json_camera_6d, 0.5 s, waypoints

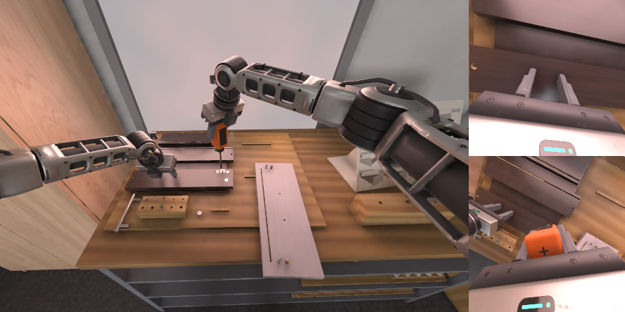R -54 -77 575, -24 52 82, 76 -42 49, 42. L -247 68 663, 1 46 89, 100 2 -3, 44. Base. Camera 542, 0 -75 -66
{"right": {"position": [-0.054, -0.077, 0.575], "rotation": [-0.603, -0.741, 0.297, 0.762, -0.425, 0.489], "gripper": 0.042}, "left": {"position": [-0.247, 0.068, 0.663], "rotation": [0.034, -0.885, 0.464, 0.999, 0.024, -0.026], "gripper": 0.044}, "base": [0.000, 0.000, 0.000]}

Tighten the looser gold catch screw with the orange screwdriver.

{"right": {"position": [-0.069, -0.075, 0.580], "rotation": [-0.603, -0.741, 0.297, 0.762, -0.424, 0.489], "gripper": 0.032}, "left": {"position": [-0.248, 0.084, 0.673], "rotation": [0.027, -0.878, 0.478, 1.000, 0.019, -0.021], "gripper": 0.044}, "base": [0.000, 0.000, 0.000]}
